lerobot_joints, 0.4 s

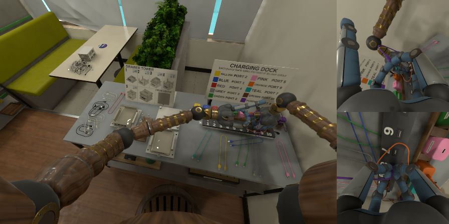R joints 84 69 -103 88 68 -76 54, 576 -626 67, 2 0 -100, 71 -70 2, 7, tips 0 -17 178, 13 1 179, 1 10 179, -15 -1 179. L joints 4 40 -77 83 123 -24 7, 509 -447 280, -10 -99 0, -99 10 0, 0, tips 0 7 161, 128 0 172, 0 -9 162, -116 0 177. Torso joints 510. Base. Head 0 54. Camera 110 -5 884, 58 0 -81, 0 -100 0
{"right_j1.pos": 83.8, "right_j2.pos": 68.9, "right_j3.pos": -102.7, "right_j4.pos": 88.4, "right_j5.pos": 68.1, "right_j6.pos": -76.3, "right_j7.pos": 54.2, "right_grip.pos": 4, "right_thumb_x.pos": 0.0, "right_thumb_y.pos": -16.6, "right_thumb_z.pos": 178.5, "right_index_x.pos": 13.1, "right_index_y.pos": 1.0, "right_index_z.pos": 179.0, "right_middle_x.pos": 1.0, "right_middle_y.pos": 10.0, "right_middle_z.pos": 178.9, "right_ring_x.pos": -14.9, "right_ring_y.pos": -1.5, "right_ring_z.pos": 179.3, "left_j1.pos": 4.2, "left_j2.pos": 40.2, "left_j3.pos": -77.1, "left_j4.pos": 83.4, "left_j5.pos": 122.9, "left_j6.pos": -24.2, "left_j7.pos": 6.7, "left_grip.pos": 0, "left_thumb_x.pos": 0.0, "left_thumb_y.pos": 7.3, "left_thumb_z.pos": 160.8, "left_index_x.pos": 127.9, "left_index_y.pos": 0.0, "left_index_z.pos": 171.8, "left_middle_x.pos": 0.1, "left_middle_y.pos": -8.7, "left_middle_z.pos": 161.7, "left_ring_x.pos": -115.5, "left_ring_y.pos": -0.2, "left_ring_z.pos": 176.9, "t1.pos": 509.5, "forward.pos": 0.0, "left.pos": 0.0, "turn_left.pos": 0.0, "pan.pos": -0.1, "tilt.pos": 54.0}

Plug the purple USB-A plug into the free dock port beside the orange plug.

{"right_j1.pos": 83.6, "right_j2.pos": 68.8, "right_j3.pos": -103.1, "right_j4.pos": 88.0, "right_j5.pos": 68.2, "right_j6.pos": -75.9, "right_j7.pos": 51.1, "right_grip.pos": 0, "right_thumb_x.pos": 0.0, "right_thumb_y.pos": -7.4, "right_thumb_z.pos": 173.1, "right_index_x.pos": -2.8, "right_index_y.pos": 0.0, "right_index_z.pos": 169.7, "right_middle_x.pos": -0.2, "right_middle_y.pos": -5.5, "right_middle_z.pos": 169.6, "right_ring_x.pos": 0.9, "right_ring_y.pos": 0.4, "right_ring_z.pos": 169.9, "left_j1.pos": 4.2, "left_j2.pos": 40.2, "left_j3.pos": -77.1, "left_j4.pos": 83.4, "left_j5.pos": 122.9, "left_j6.pos": -24.2, "left_j7.pos": 6.6, "left_grip.pos": 0, "left_thumb_x.pos": 0.0, "left_thumb_y.pos": -2.9, "left_thumb_z.pos": 152.5, "left_index_x.pos": 129.3, "left_index_y.pos": 0.0, "left_index_z.pos": 171.2, "left_middle_x.pos": 0.0, "left_middle_y.pos": 8.2, "left_middle_z.pos": 147.8, "left_ring_x.pos": -115.1, "left_ring_y.pos": -0.2, "left_ring_z.pos": 177.1, "t1.pos": 509.6, "forward.pos": 0.0, "left.pos": 0.0, "turn_left.pos": 0.0, "pan.pos": -0.1, "tilt.pos": 54.0}
